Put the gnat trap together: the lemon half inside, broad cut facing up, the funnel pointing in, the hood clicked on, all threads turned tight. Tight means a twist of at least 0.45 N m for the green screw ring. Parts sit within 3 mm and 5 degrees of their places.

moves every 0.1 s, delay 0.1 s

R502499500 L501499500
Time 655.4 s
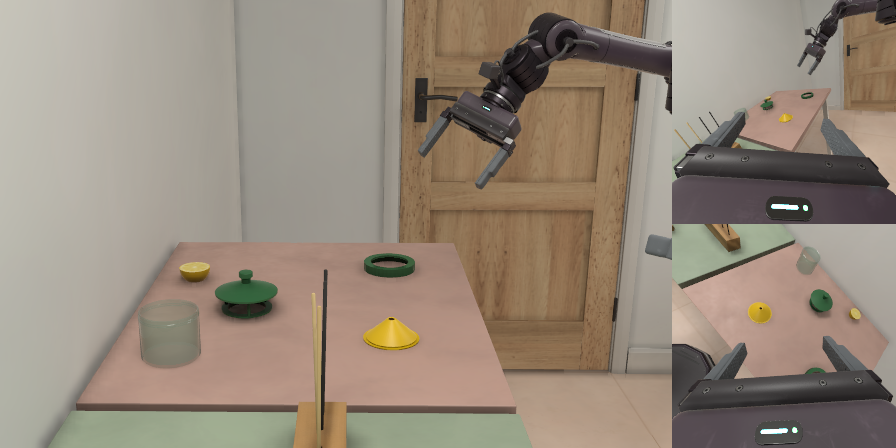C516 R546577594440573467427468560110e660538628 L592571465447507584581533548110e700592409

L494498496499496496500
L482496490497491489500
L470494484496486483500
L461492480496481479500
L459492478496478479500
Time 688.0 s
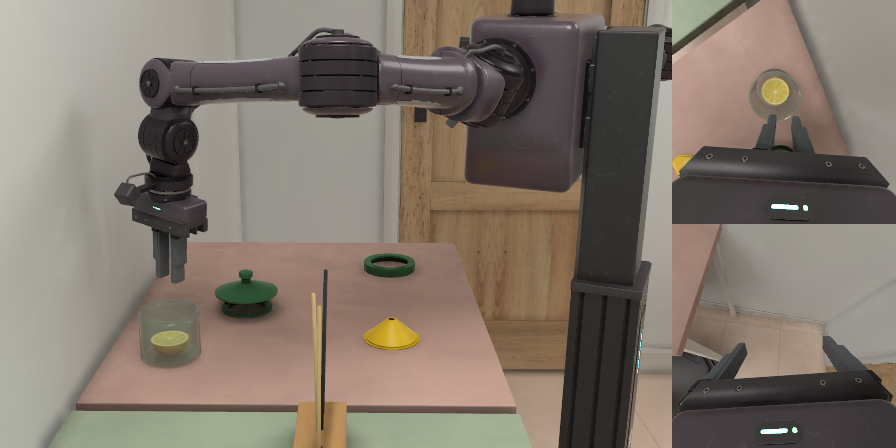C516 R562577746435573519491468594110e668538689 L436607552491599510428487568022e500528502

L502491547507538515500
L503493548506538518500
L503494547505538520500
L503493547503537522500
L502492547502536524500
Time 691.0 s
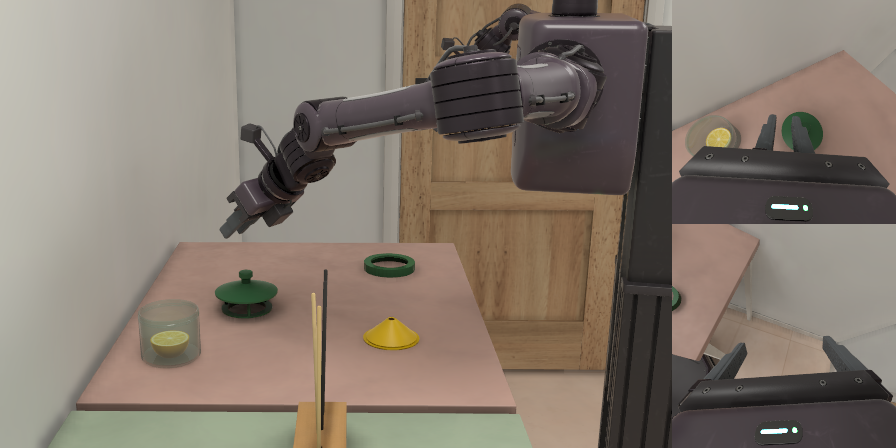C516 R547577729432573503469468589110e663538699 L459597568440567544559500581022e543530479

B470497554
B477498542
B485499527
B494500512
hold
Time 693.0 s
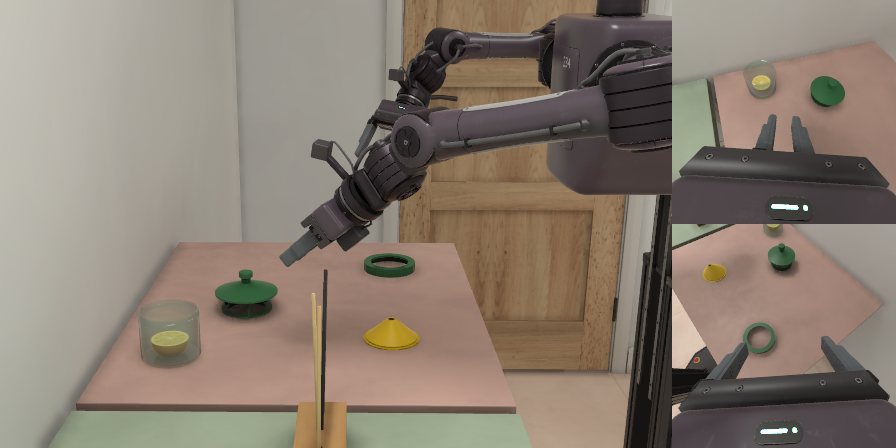C516 R519591658460574445415494553106e613536725 L481598539433567532543500590022e581530467

R487513441494490498500
R494513440496494499500
R501513441
R506513441500500501500e453507488
R508514441e452506484
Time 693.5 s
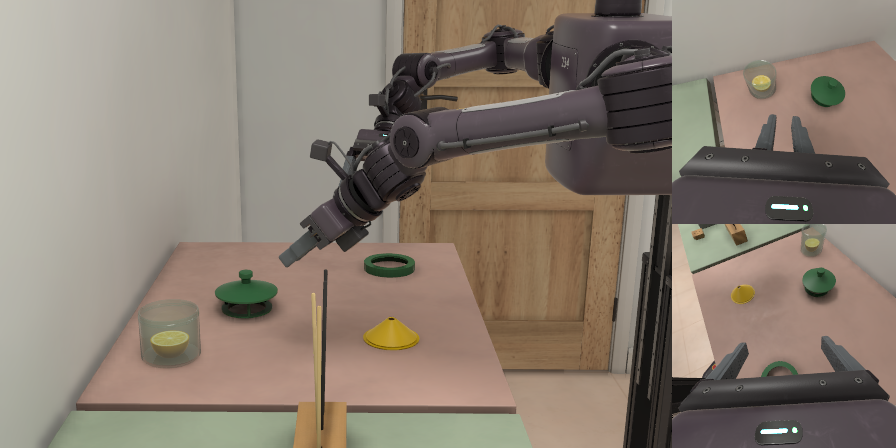C516 R515599625470571436409501542106e586540722 L481598539433567532543500590022e581530467

R508514441
R508514441 L500500500
R508514441
R508514441
R508514442
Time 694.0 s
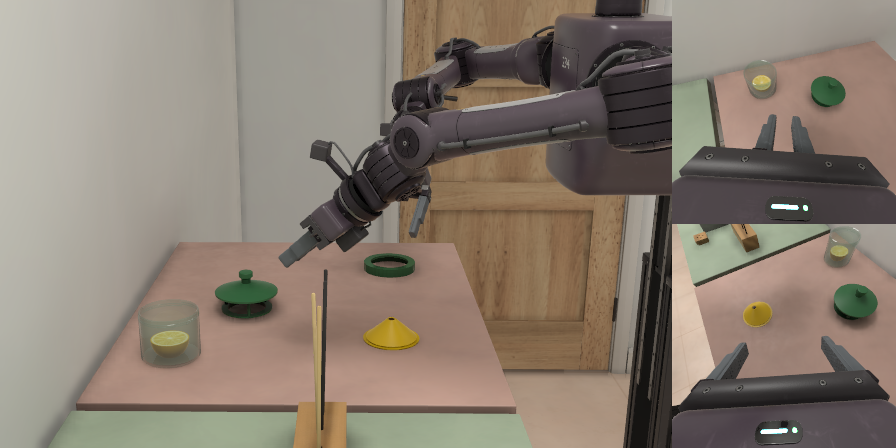C516 R518607592470571436409500542106e558547705 L481598539433567532543500590022e581530467

R508515443e460515452
R508517448
R506520456
R504523472
R502522487
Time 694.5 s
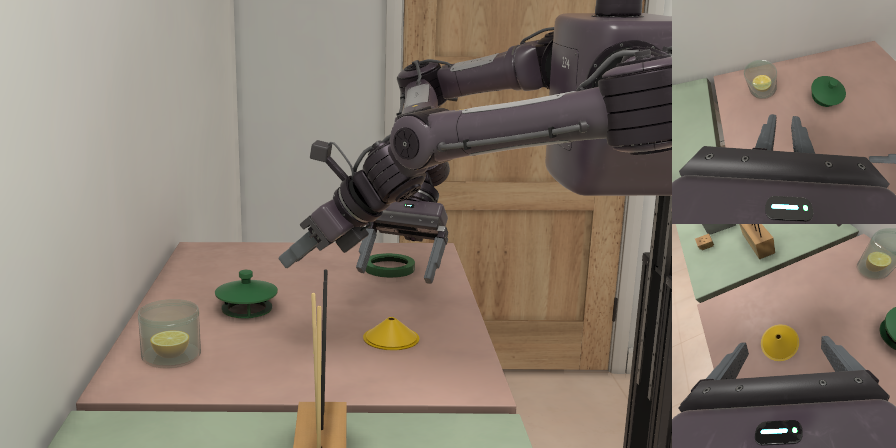C516 R522617563470571436409500542106e543557683 L481598539433567532543500590022e581530467

R501513497
R501503501
R501500502
hold
hold
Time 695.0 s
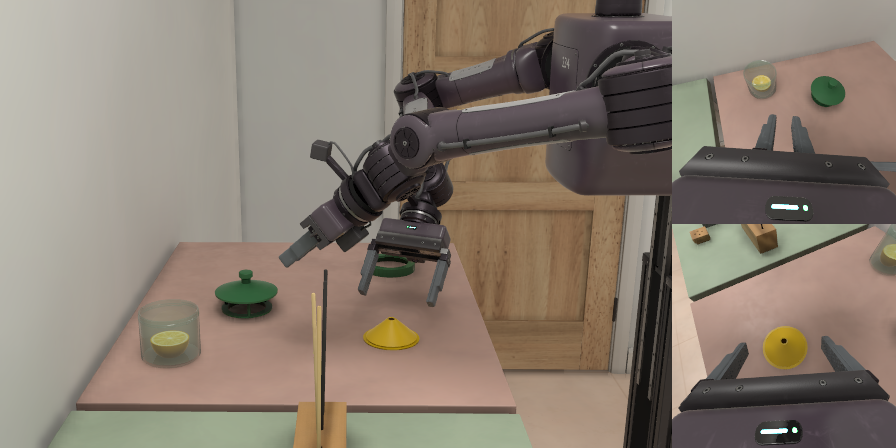C516 R522622561470570436409500542106e543559681 L481598539433567532543500590022e581530467

hold
hold
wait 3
R501498502
hold
hold
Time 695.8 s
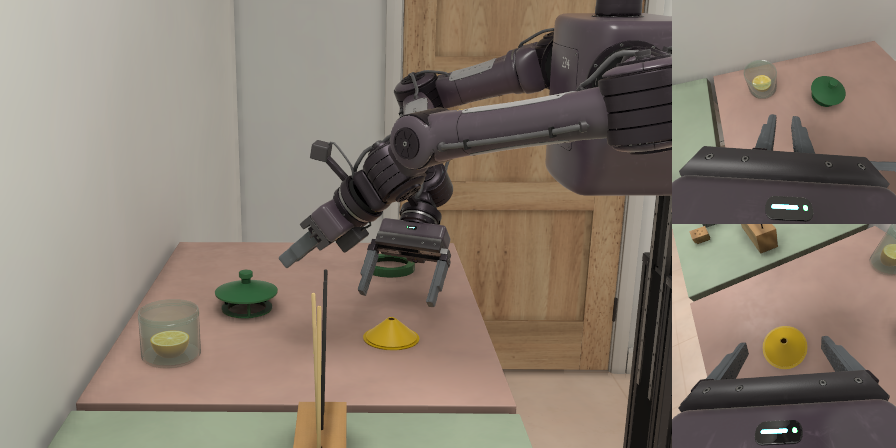C516 R522622561470571436409500542106e543558682 L481598539433567532543500590022e581530467

hold
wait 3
R499511494
R497523488
R496527487
R496524490
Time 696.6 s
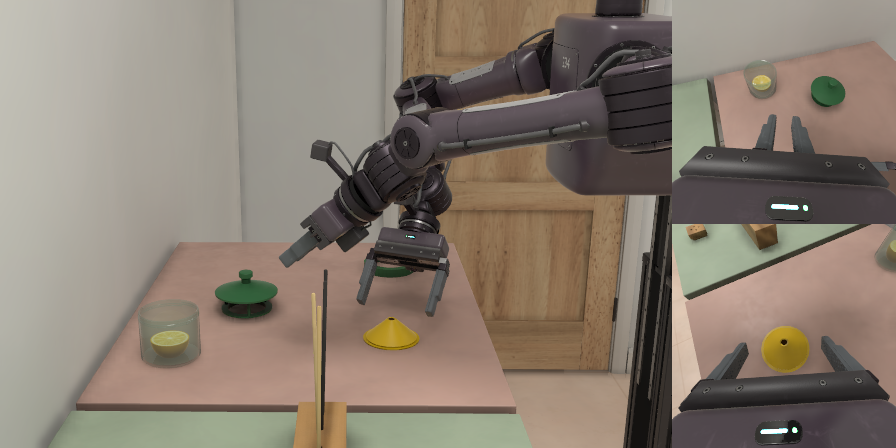C516 R521627559470571436409500542106e543561678 L481598539433567532543500590022e581530467

R498519493
R499513496
R500506499
hold
hold
